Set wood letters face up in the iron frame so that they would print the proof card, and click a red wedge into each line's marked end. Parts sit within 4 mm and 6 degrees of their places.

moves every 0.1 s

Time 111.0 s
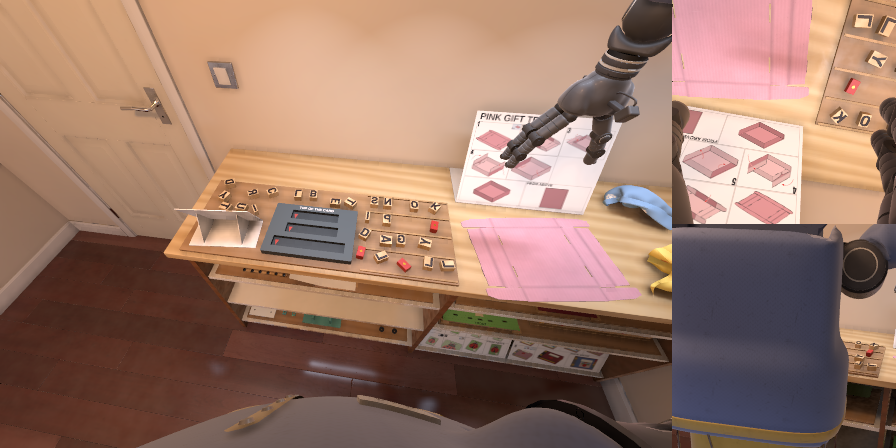C551 R620596376499600499400499501153t500408677i515590678m485590678e654461282 E501551

R499498499
B500503502
B499510507
B498519514
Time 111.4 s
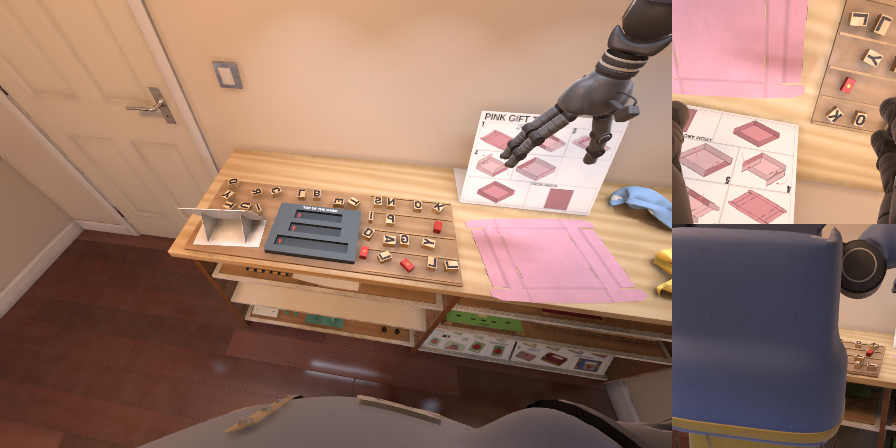C551 R620596376499600499400499502153t500408677i515590678m485590678e654461281 E501551

B498528521
B497537527
B496546533
B495553538
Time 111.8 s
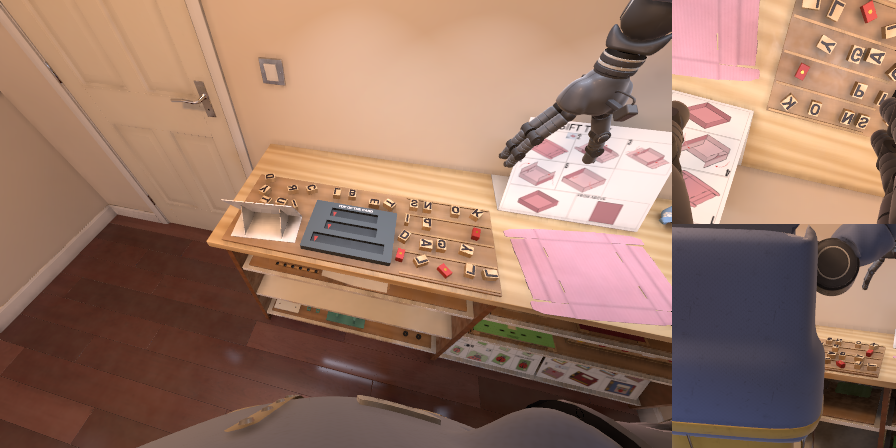C551 R619596376499600499400499501153t500408677i515590678m485590678e656461280 E501551

B494559543
B493564547
B493567549
B493570551
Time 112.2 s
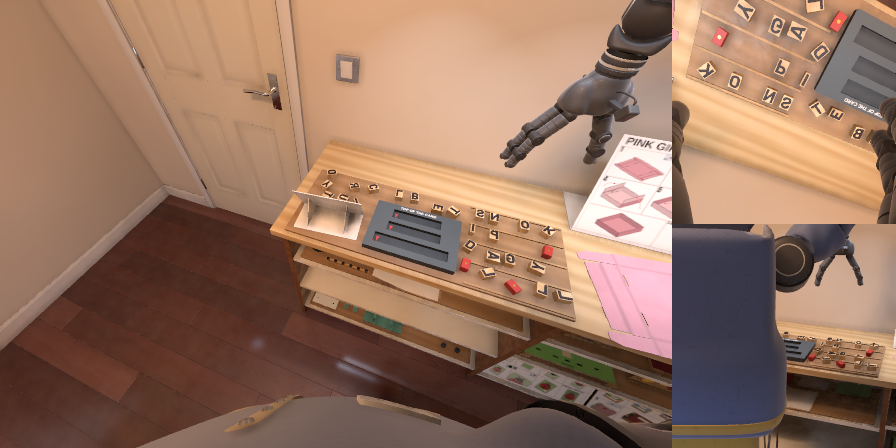C551 R620596376499600499400499501153t500408677i515590678m485590678e653461281 E501551

B493570551
B493568549
B493566548
B494562546
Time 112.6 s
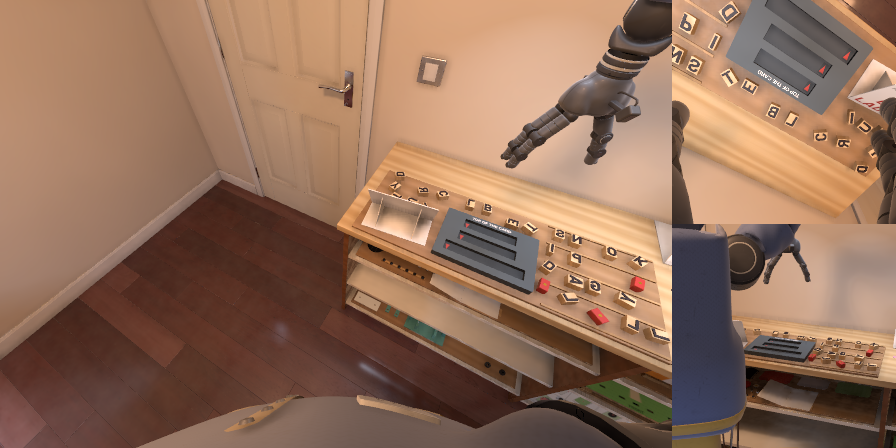C551 R621596376500600499400500501153t500408677i515590678m485590678e654461281 E501551

R500499498 B494558542
B495551537
B496544532
B497535526
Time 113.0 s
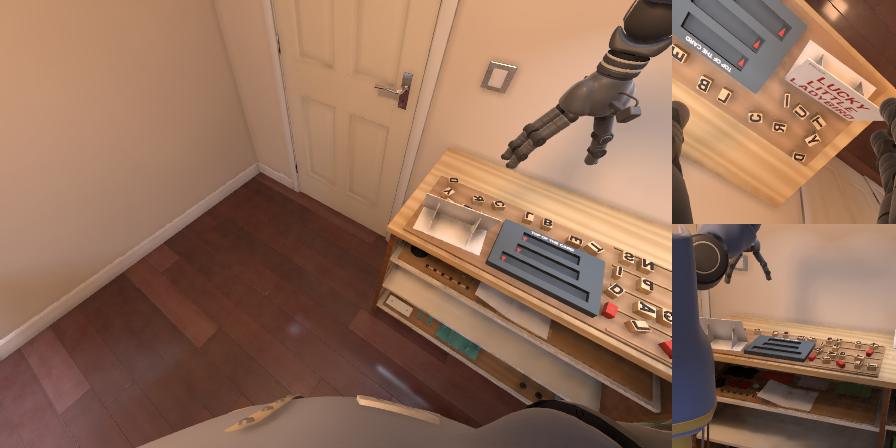C551 R621596376500600499400500501153t500408677i515590678m485590678e658461280 E501551

B498526518
B499515511
hold
hold
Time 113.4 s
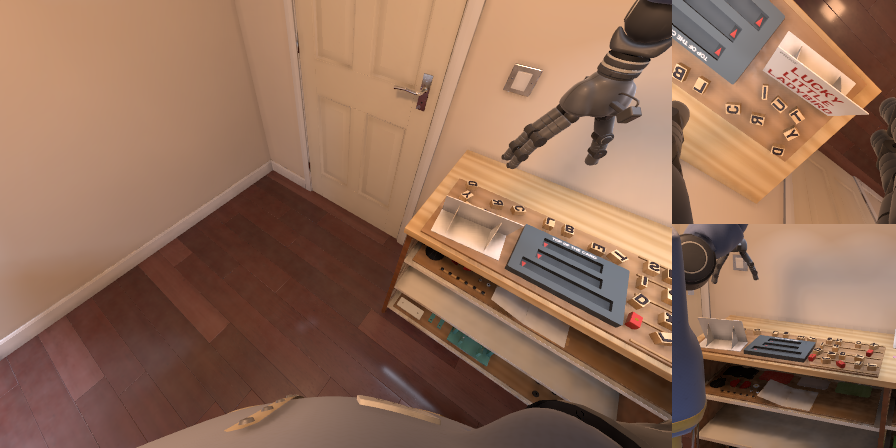C551 R622596376500600499400500502153t500408677i515590678m485590678e655462281 E501551

hold
hold
hold
R497498499 E497500
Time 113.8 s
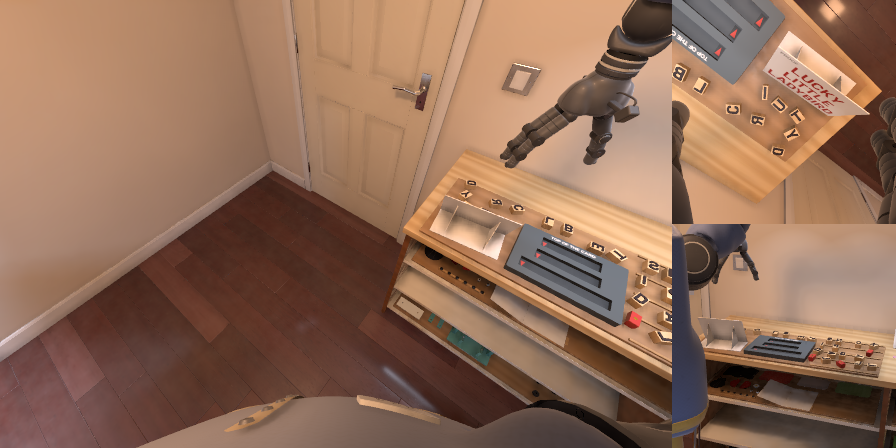C551 R620596376499600499400499502153t500408677i515590678m485590678e654461282 E501551

E482500
E453500
E419500
E388500
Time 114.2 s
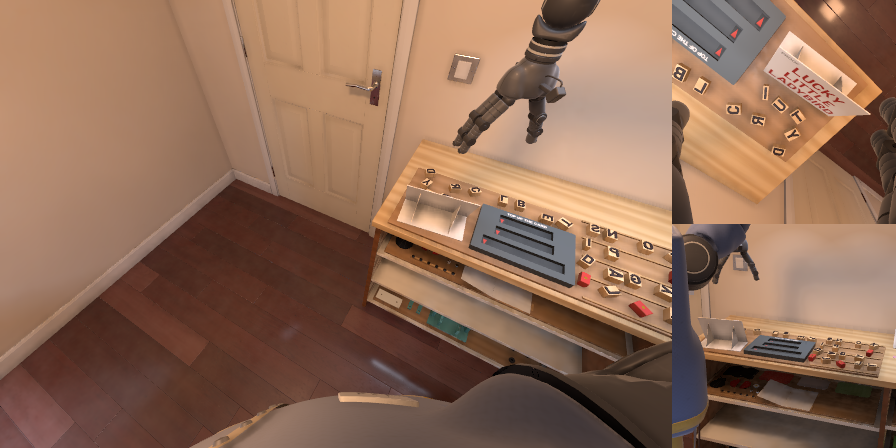C551 R587596399499600499402499480153t500408677i515590678m485590678e640461313 E489551

E367500
E359500
R499498498 E363500
E382500
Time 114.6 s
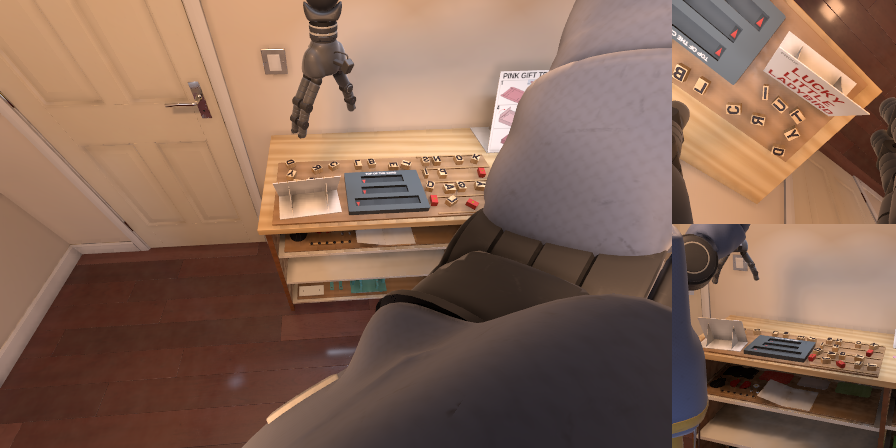C551 R480596419500600499429499429153t500408677i515590678m485590678e571461378 E455551

E412500
E448500
hold
hold
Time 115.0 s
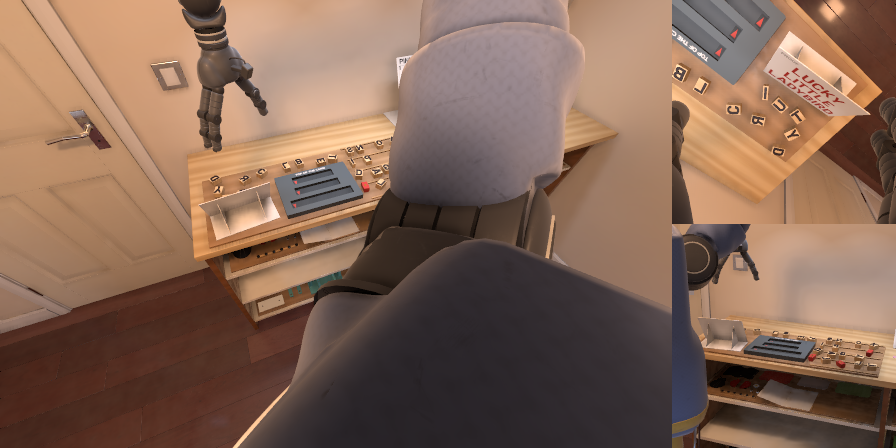C551 R437596410501600499448499415153t500408677i515590678m485590678e535461390 E441551

hold
hold
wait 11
R501499498501500500500t500505500i500495500m500495500
R502500499t500512500i500488500m500488500
